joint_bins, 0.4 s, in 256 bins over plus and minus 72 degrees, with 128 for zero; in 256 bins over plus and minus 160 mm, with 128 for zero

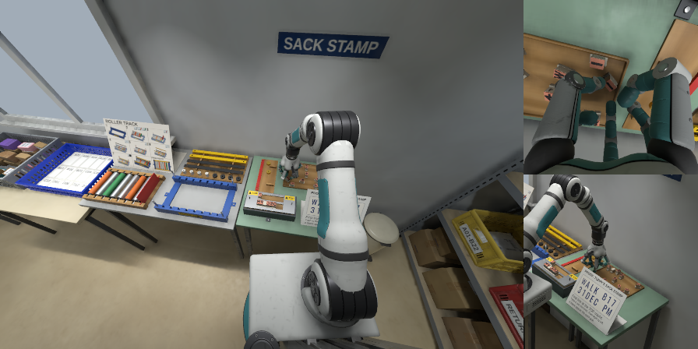R joints -1 48 91 0 42 -37, 646 8 58, 0 0 -100, 79 61 0, 29, tips 0 -27 146, 26 -9 109, 12 17 146, -12 17 146, -26 -8 108. Torso joints 731. Base. Camera 19 184 851, 62 -2 -78, -3 -100 0

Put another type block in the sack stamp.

128 130 127 128 127 128 47 128 128 128 128 128 128 128 128 128 128 128 128 128 128 128 128 128 128 128
